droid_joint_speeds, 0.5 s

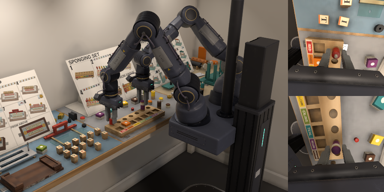R joints -42 58 15 88 -30 57 -17, 349 164 74, 0 -1 -100, 100 0 0, 32. L joints 32 18 4 117 -31 40 -94, 349 380 53, 0 0 -100, 100 0 0, 30. Torso joints 485. Base. Camera -778 1435 840, 61 -69 -40, -75 -66 1

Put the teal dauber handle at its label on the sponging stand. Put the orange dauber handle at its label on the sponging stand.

[0.09, -0.28, 0.03, 0.20, 0.05, 0.07, -0.05, 0.71, -0.13, -0.25, 0.10, 0.06, 0.09, 0.25, 0.08, 0.73, 0.000, 0.000, 0.000, 0.000]
